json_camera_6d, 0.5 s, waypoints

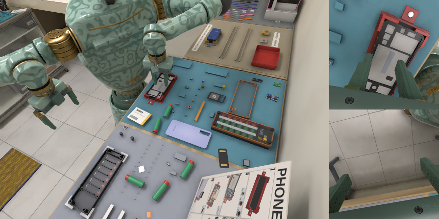R -365 14 690, 9 62 78, 42 -73 54, 110. L -16 -118 815, 9 64 77, -95 -17 25, 37. Base. Camera 610, -9 -63 -77
{"right": {"position": [-0.365, 0.014, 0.690], "rotation": [-0.903, -0.277, 0.329, 0.420, -0.731, 0.538], "gripper": 0.110}, "left": {"position": [-0.016, -0.118, 0.815], "rotation": [-0.286, 0.753, -0.593, -0.954, -0.167, 0.248], "gripper": 0.037}, "base": [0.000, 0.000, 0.000]}

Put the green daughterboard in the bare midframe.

{"right": {"position": [-0.364, 0.015, 0.690], "rotation": [-0.903, -0.279, 0.326, 0.421, -0.727, 0.543], "gripper": 0.110}, "left": {"position": [0.067, -0.126, 0.805], "rotation": [0.497, 0.675, -0.546, -0.865, 0.433, -0.253], "gripper": 0.032}, "base": [0.000, 0.000, 0.000]}
